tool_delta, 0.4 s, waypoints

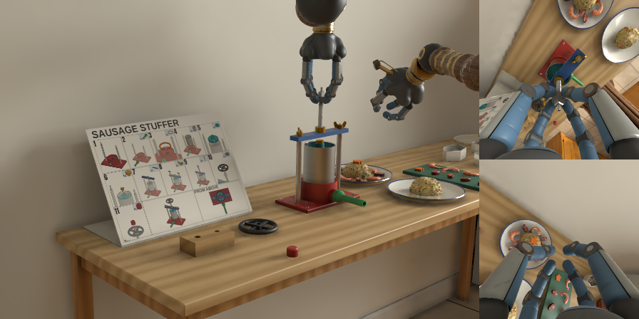R 455 343 2125, -31 61 73, 90 -8 44, 28, tips 0 -24 179, 24 0 179, 0 24 179, -23 0 179. L 232 282 1922, 0 100 -2, 82 1 57, 20, tips 0 20 178, 21 0 178, 0 -20 179, -19 0 178. Base. Camera 591, 0 24 97, 100 0 0

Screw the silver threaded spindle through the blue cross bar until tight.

R500500500500500500499t500500500m500500500r500500500 L501500501500501521486t500472481i461502472m501542468r539499471 B500500500
